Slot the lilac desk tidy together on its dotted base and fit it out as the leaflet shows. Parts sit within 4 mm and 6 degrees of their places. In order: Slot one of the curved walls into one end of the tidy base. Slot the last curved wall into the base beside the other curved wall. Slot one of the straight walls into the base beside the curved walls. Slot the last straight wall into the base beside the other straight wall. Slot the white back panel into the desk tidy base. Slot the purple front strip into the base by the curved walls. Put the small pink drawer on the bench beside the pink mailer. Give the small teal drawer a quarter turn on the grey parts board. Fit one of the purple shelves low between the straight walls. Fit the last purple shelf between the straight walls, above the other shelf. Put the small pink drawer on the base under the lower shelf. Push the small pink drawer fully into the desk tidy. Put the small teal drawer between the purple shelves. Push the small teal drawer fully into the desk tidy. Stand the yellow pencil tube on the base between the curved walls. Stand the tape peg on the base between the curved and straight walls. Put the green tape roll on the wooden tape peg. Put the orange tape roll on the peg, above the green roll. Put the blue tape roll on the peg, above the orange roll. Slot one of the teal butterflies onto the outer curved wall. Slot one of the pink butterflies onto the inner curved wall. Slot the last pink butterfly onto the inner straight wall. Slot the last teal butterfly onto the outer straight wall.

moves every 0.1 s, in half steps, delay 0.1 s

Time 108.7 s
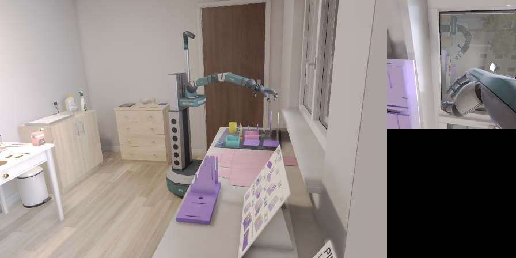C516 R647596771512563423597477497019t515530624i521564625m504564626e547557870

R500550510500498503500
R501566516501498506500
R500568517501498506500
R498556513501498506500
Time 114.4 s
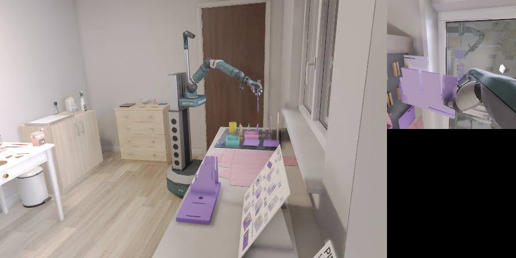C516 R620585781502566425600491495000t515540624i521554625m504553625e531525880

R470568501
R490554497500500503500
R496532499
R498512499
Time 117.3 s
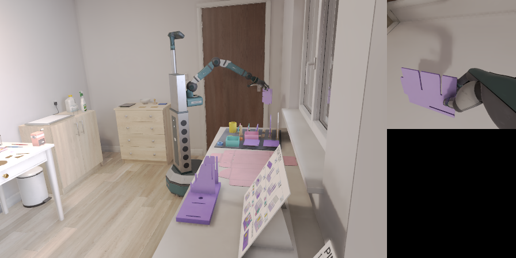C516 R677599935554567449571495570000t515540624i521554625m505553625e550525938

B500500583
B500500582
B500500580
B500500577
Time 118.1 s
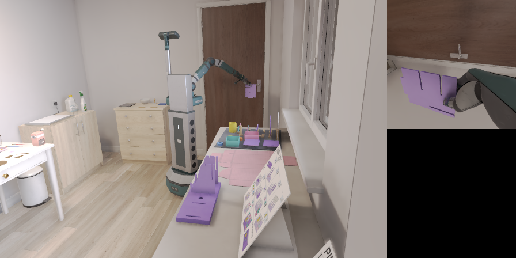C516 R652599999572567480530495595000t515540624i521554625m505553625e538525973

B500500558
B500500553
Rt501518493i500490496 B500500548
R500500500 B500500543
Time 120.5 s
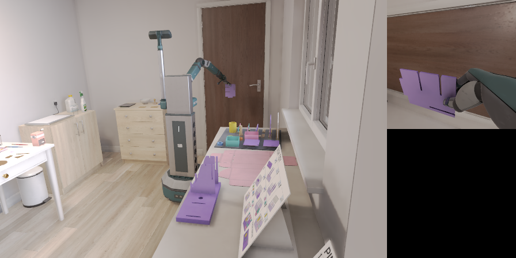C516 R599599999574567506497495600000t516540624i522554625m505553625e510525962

B446500501
B443500502
B441500502
B439500502
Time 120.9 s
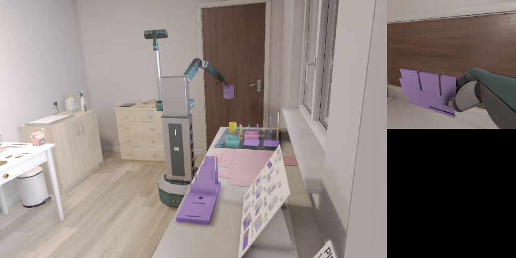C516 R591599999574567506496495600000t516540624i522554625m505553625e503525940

B436500502
B435500502
B432500502
B430500502
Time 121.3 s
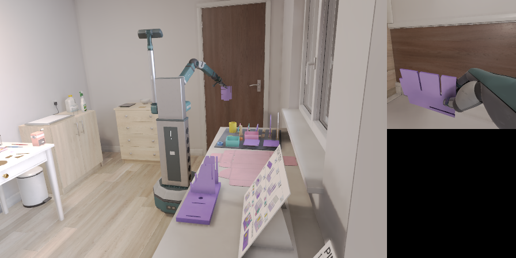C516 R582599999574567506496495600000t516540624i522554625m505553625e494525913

B429500502
Rt502518493i498490496m500494498 B428500502
B427500503
B427500503
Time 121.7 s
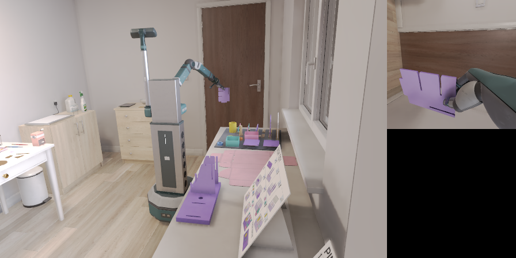C516 R572599977574567507495495600000t516540624i522554625m505553625e485525884

B425500502
B425500502
B426500502
B425500503
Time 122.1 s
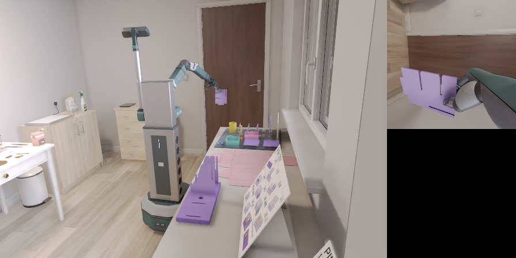C516 R561599946574567507494495600000t516540624i521554625m505553626e475525853

B425500503
B426500502
B427500502
B429500502
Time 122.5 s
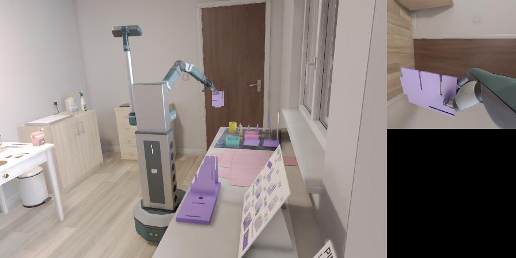C516 R551599915574567508494495600000t516540624i521554625m505553626e465525821

B430499503
B431499502
B433500500
B436500500
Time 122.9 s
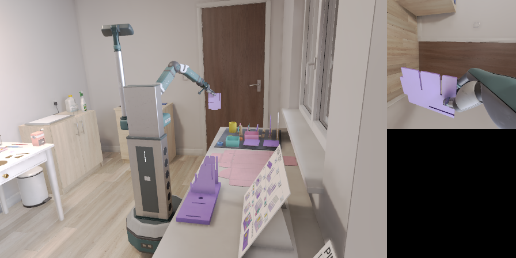C516 R541599887574567509493495600000t516540624i521554625m505553626e456525792

B438500502
B440500502
B442500502
B444500502
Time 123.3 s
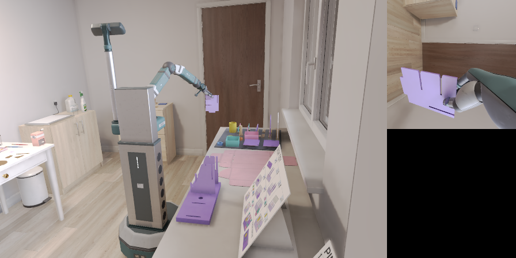C516 R534599863574567509493495600000t516540624i521554625m505553626e449525765

B447500501
B451500501
B454500502
B458500502
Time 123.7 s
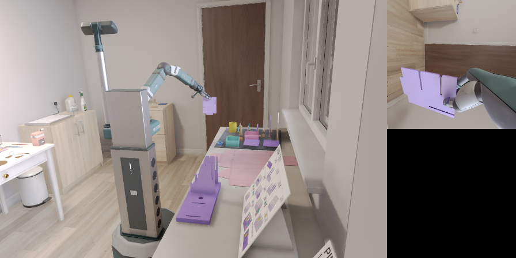C516 R526599838574567509492495600000t516540624i521554625m505553626e442525743

B461500501
B465500501
B468500501
B473500501
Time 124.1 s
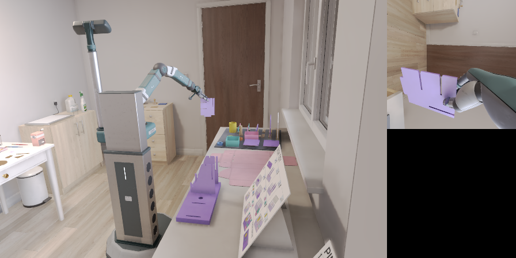C516 R521599822574567509492495600000t516540624i521554625m505553626e437525726

B477500501
B481500500
B484500500
B488500500
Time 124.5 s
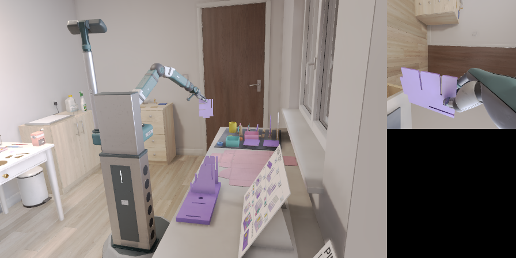C516 R518599812574567509491495600000t516540624i521554625m505553626e435525716

B493500500
hold
B498500500
B494500500
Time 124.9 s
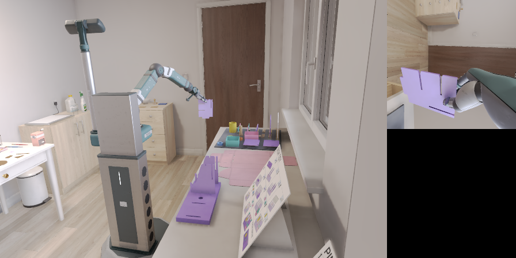C516 R517599809574567510491495600000t516540624i521554625m505553626e434525713

B488500500
B483500500
B479500501
B475500501
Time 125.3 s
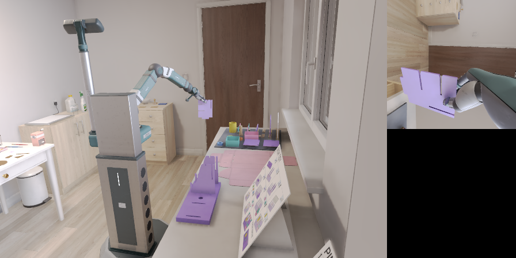C516 R516599804574567509491495600000t516540624i521554625m505553626e432525708

B470500501
B465500502
B461500502
B457500502
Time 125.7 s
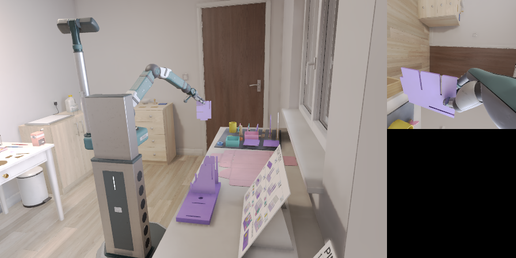C516 R513599794574567510491495600000t516540624i521554625m505553626e429525696

B452500502
B449500502
B446500502
B442500502
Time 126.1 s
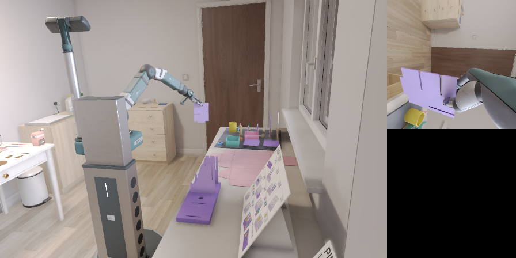C516 R506599773574567510491495599000t516540624i521554625m505553626e424525676

B439500502
B436499503
B434499503
B432500501
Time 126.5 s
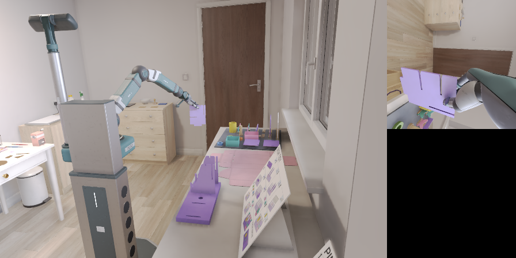C516 R498599748574567511490495599000t516540624i521554625m505553626e417525651

B431500500
B429500502
B427500503
B427500503
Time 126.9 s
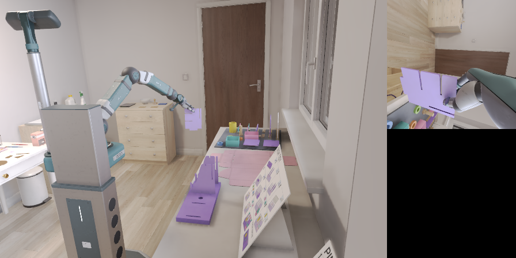C516 R490599719574567511489495599000t516540624i521554625m505553626e409525621

B426500503
B426500503
B426500503
B427500503
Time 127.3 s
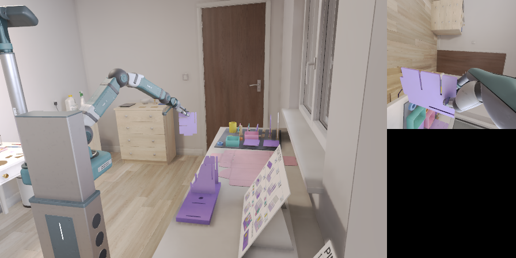C516 R482599688574567512488495599000t516540624i521554625m505553626e401525590

B428500503
B428500503
B430500502
B431500502
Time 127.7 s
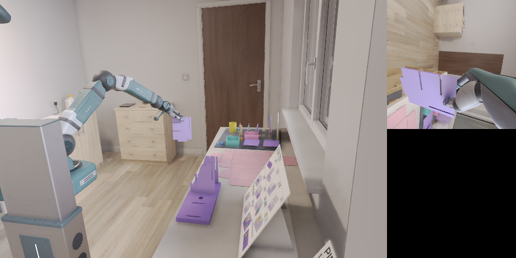C516 R473599658573567512488495599000t516540624i521554625m505553626e393525559

B433500503
B435499503
B439500502
B442500500
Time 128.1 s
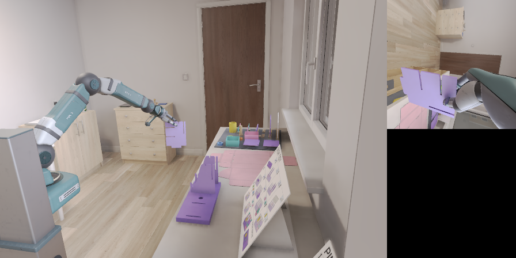C516 R465599630573567513487495599000t516540624i521554625m505553626e386525530

B444500501
B448500502
B452500502
B455500502
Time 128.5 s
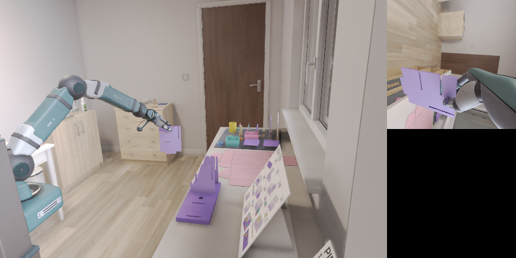C516 R460599606573567513486495599000t516540624i521554625m505553626e381525506

B459500502
B464500501
B468500501
B473500501
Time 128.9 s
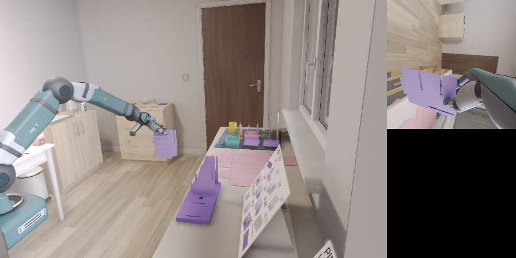C516 R455599588573567514486495599000t516540624i521554625m505553626e377525488

B477500501
B482500501
B487500501
B492500500
